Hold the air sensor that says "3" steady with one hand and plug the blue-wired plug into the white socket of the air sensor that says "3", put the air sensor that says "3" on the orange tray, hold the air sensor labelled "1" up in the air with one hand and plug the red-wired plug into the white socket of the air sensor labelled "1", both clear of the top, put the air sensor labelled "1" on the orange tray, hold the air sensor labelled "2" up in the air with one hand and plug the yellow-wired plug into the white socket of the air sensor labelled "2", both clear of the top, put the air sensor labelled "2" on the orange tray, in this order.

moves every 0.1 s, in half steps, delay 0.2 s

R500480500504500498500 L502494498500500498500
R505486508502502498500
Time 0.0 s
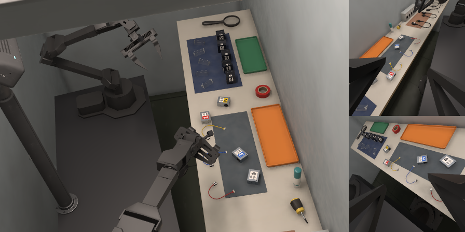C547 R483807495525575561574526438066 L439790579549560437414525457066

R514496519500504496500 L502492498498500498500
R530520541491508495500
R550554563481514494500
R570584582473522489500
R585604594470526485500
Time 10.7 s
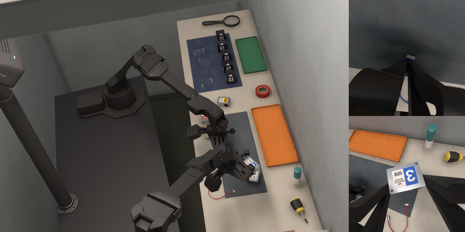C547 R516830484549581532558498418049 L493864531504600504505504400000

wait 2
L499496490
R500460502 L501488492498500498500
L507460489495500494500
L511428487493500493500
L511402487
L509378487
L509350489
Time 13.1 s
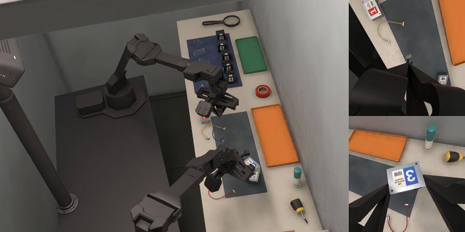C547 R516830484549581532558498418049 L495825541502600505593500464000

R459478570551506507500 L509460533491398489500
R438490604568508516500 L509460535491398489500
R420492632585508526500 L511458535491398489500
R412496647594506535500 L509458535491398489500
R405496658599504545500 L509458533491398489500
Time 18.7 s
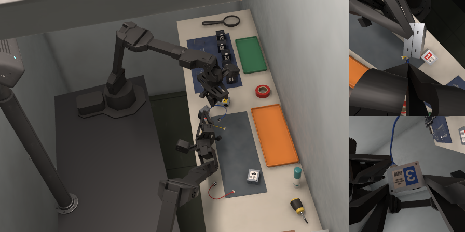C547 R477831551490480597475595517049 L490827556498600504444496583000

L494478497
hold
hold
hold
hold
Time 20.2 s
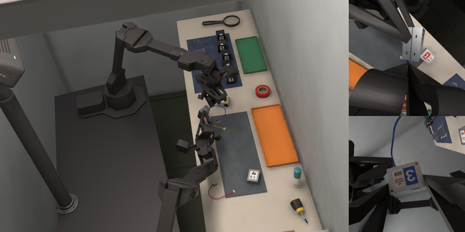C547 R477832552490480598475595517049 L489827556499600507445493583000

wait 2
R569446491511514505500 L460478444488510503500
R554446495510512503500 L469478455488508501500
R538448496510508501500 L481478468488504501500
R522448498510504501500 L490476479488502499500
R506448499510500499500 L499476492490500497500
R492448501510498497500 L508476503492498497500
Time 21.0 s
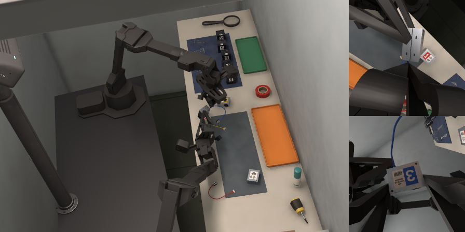C547 R477832552490480598475595517049 L489827556499600507445494583000

R490448501 L511476505493498495500
hold
R490448501
hold
hold
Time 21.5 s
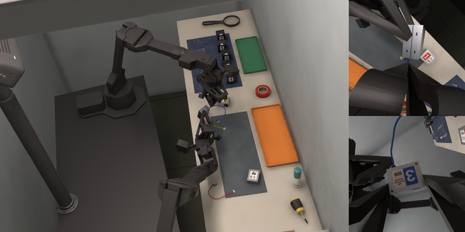C547 R476832551490480597475595517049 L489827556498600505444495583000

hold
R494450501 L504476500497500494522
R498450500510500497500 L502476500
hold
R500450500 L502476498
hold
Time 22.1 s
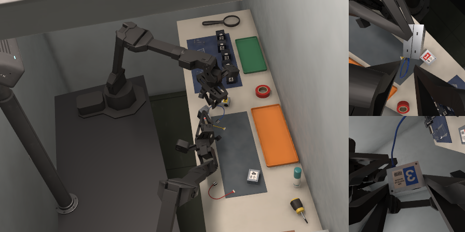C547 R476831551490480597475595517049 L489827556498600505444495583022

hold
hold
hold
hold
L508466501498502496500
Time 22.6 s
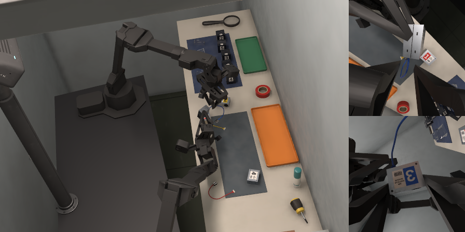C547 R476831551490480597475595517049 L489827556498600505444495583022

L513454507500508496500
L510436517499536494500
R502450500508502497500 L503430528501570490500
R514440495503508490500 L495444529503604488500
R531432489496518478500 L486454525502624484500
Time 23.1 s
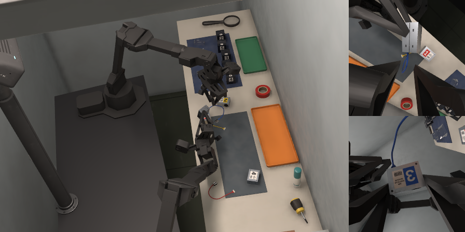C547 R476831551490480597475595517049 L490823558498600506458493591022

R562424476480532458500 L478470524504632483500
R595414465466544439500 L476484522509636485500
R622416452450550420500 L474490523513636487500
R635422443441552413500 L476490522515632487500
R623426446444542423500 L480488518513610487500
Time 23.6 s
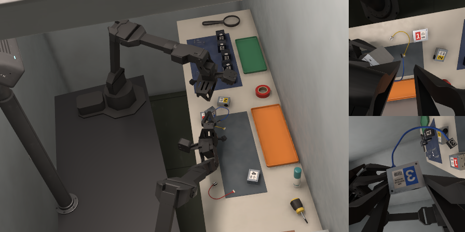C547 R487832548506502600505600498049 L487823563508599508546489588022

R600426454456530442500 L485484513509584489500
R579428464466520457500 L487482509507564489500
R570420473472516461500 L489482509505556491500
R572412477476514460500 L491482507505554489500
R594428471457512452500 L489484509509572489500
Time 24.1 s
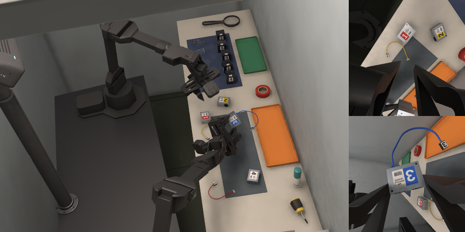C547 R506833539532532589539581457049 L484826566516598509588482545022

R626456456430510444500 L483490514517596488500
R661480440406506443500 L479494516523620490500
R666506434395498450500 L478496518527630489500
R645550438404494467500 L478498520531634489500
R606580452426494485500 L478498520533632487500
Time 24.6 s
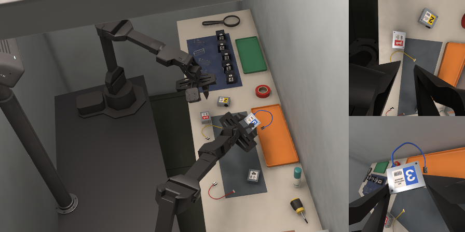C547 R529832531551557565559531426049 L481829569523597509595479478022

R563594470453496496500 L478500520533628487500
R533596487472498503500 L480500518533620487500
R518580496484500504500 L483498516529604489500
R512562501492500501500 L487496513525588490500
R510540503496500500500 L491492511517564490500
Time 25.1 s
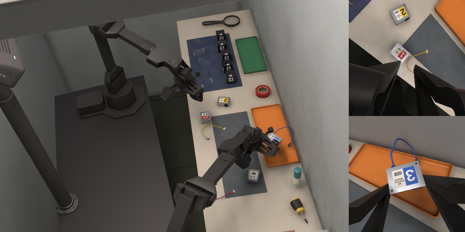C547 R542851524551575542563501422049 L477833572532594507549490413022

R513520505 L495488511511544491500
R513498505 L499484508505524491500
hold
R511478505
hold
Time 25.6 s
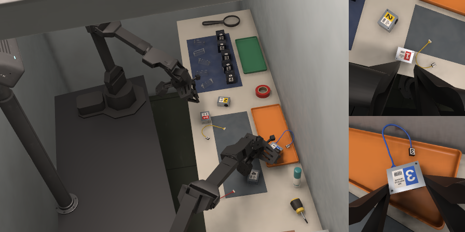C547 R542862524549578538564498423049 L475835574536593505512501401022

hold
hold
hold
hold
hold
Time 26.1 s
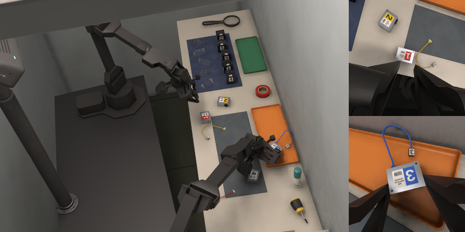C547 R542862524549578539564498423049 L475835574536593505512501401022

hold
R505460508506500495500
hold
hold
hold
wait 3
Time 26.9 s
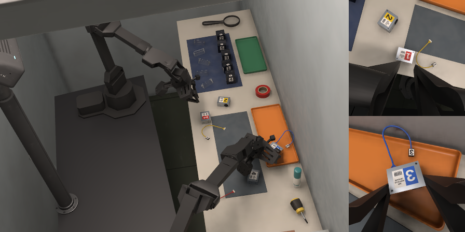C547 R542862524549578538564498423049 L474835574536593505512501401022

hold
R505460508506500495514 L504504500500502496540
L504530500500502498540
L502556500500502500532
L500572498
L500564500
L500548500
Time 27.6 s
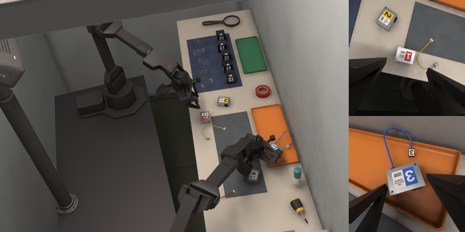C547 R542862524549578538564498423063 L475842574536593505511501401066

L502528500
hold
hold
hold
R498428504508500495500 L502506500
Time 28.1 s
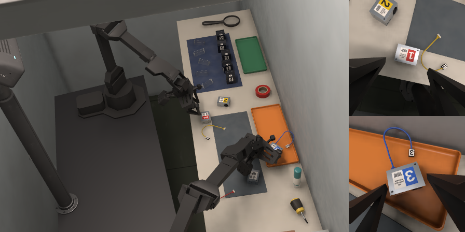C547 R542862524549578538564498423063 L475848574536593505511501401066

R490396501512500495500 L504512502
R481350492 L506522501500500496500
R468304485512500497500 L508530501
R444300457505506508500 L510538501
R414326424494514523500 L510544501
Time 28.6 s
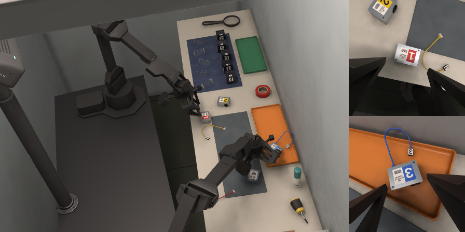C547 R540854522548579538563498423063 L475851574537593505511501401066

R387372394485520536500 L510542501498502498500
R372410378480524544500 L510540501
R361438371476526546500 L510534499
R361458371474528545500 L510528499
R370474378476526541500 L508522499
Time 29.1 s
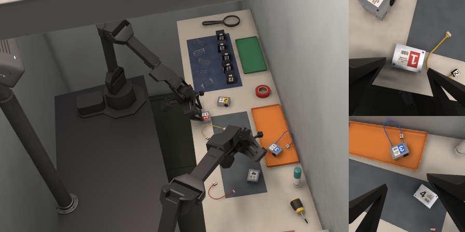C547 R520840502531593521553501415063 L477859574538593504510500401066

R385494393477522536500 L506516501
R414526418481516528500
R441554447486510519500 L504504502
R465552473
R481538490498502504500
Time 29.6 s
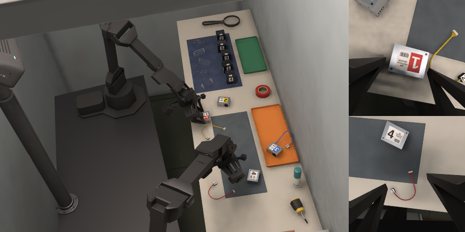C547 R500847482508600499540496408063 L478862574538593504510500401066

R490524499
hold
hold
hold
R500500502502500500460 L502498500500500498460
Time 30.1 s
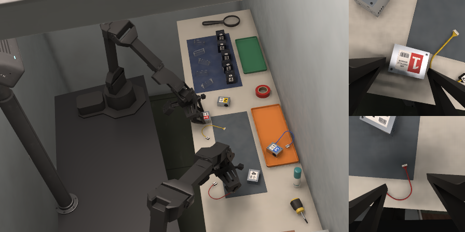C547 R498852481506600498539495408063 L478862574538593504510500400066

R502508502502498500460 L502498500500500498460
R504524502500498502471 L502498500500500498460
R504540500498496502500 L502498500500500498490
R504548500498496502500 L502498500498500498490
R504548500500496502500 L502498500498500500490
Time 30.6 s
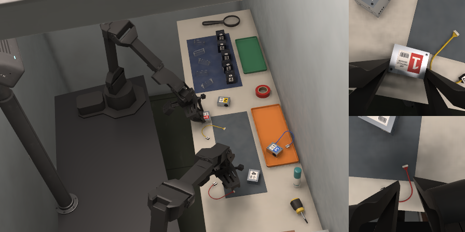C547 R498855481506600497540495409022 L478862574538592504510500401049

R502542500
R500534502
R500524502
R500514502
R500506500
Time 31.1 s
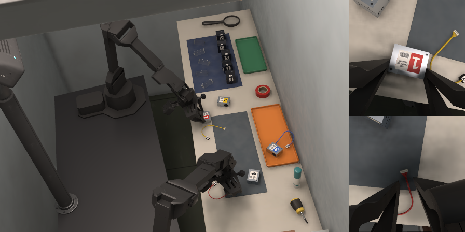C547 R498864481505600497542495409022 L478863574538592504510500400049

R500502500
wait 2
R503470508506500497500
R505450514508500495500
R503468508506498497500
R500492502502498500500
R500498504502498500500
R500502502
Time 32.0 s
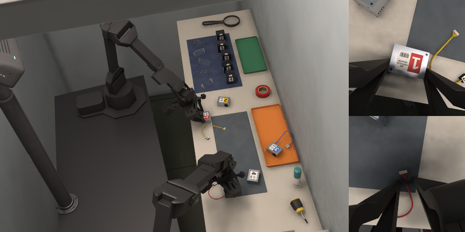C547 R498864481504600496542495410022 L478863574538592504510500400049

R500502502
hold
hold
R500502502502498500478
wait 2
R500502500500500500500
hold
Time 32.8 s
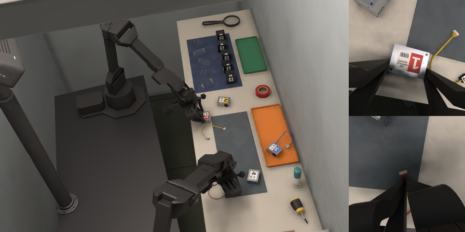C547 R498864481504600497543495410001 L478863574538592504510500400049

hold
R500498502502500500500 L506466497497500494500
R500490502 L511432493495498492500
R505466510506500497500 L516390476483484494500
R508442515510500495500 L524358455467466495500
R508428515 L527372429448440507500
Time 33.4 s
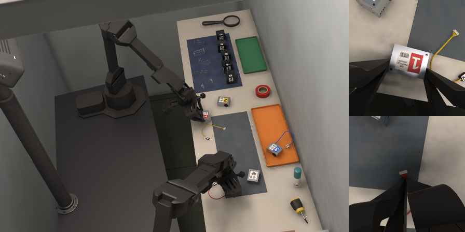C547 R498864481504600497543495410001 L478859574537593504511500401049

R510414515511500493500 L527404409431418519500
R508404517 L530432393420406528500
R508398517 L533452386417400534500
R506390518 L537466382420400542500
R506378516 L539472380420402548500
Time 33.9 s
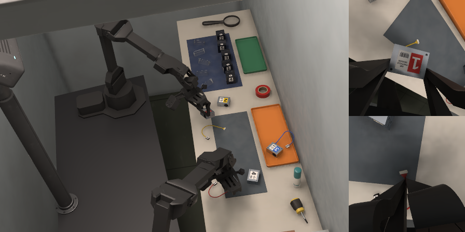C547 R498858481504600497543495410001 L482843558528594482561468427049

R503370512510500495500 L540472378421404554500
R501362510 L540470378423406560500
R499362506 L538470376424410566500
R496362504 L536470374427414571500
R487370495 L534470374427418577500
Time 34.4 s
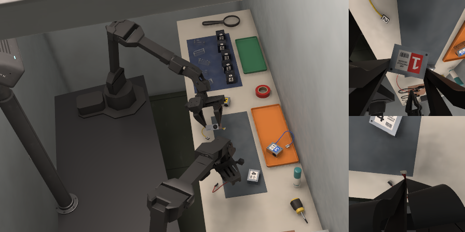C547 R498843481504600496542495409001 L488840536516585450598480499049

R476378484507498493500 L534470374428422583500
R464394477507496493500 L534468374428426587500
R455408474509494493500 L534466374428430591500
R449432471509494493500 L534464374431436595500
R447456469508492495500 L532460374431442597500
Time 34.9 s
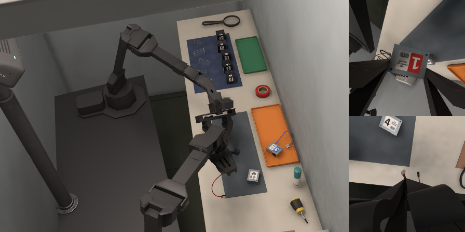C547 R494828478505600496543494410001 L494837513510561422577546545049

R468478483506492497500 L533460380433452595500
R496492500504494498500 L533460388436458591500
R515494511504496498500 L529464403443468578500
R522492516 L524466419452476565500
R524492518 L516468440462484546500
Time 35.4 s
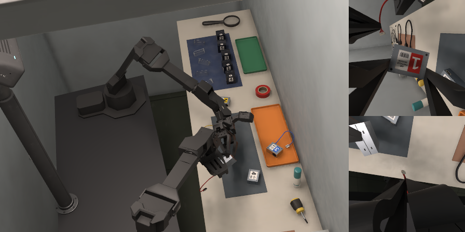C547 R488827475505600497547494412001 L500834491511531406513594532049

R520490516 L512468459473490531500
R515488511
R511488507
L503472490
L501474492
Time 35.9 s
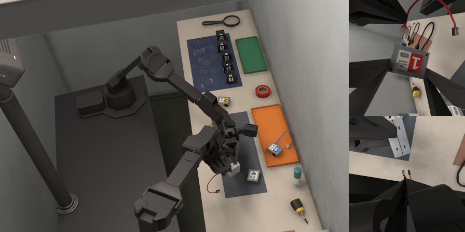C547 R491827477506600497547494412001 L502833484513519403489598518049

hold
hold
hold
hold
hold
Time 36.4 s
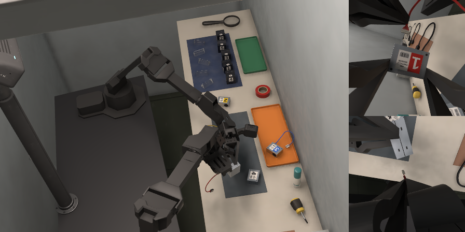C547 R491827477506600497547494412001 L502833483513519403489598517049

hold
hold
hold
hold
hold
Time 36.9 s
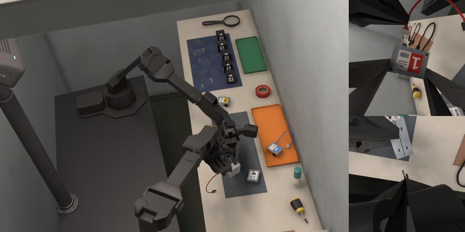C547 R491827477506600497547494412001 L502832483513519403489598517049

hold
R509488505 L504476496490502497500
R513488507 L506478497486506497500
R517488508 L506478497483508496500
R519488510 L508476499485506495500
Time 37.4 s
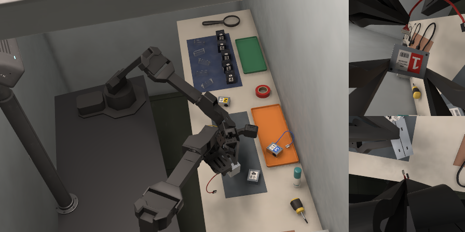C547 R491827477506600497547494412001 L502833483512517402489598515049

R519488508 L508474499487504495500
R517488508
L504464500
L502456500493500495500
L502454498
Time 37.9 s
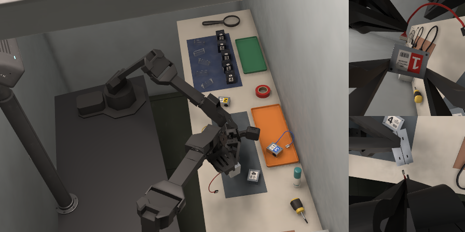C547 R494827478506600497547494412001 L502833483509512401489599511049

hold
hold
hold
hold
hold
